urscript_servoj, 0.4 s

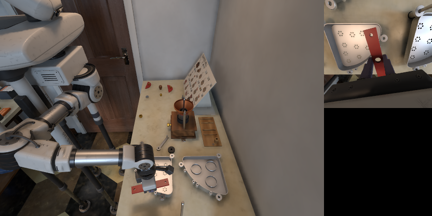R joints 104 100 -103 117 -86 74 -2, 532 -322 106, -1 0 -100, 23 -97 0, 28. Torso joints 667. Base. Camera 622 -595 786, -5 74 -67, 100 2 -5
servoj([1.8206, 1.7539, -1.7917, 2.0414, -1.5051, 1.2979, -0.0419])
rq_move(191)
set_torso([0.667])
set_base([0.000, 0.000, 0.0000])

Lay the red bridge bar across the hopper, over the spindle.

servoj([1.7155, 1.8138, -1.6701, 2.1515, -1.4132, 1.3617, -0.0982])
rq_move(255)
set_base([0.000, 0.000, -0.0006])
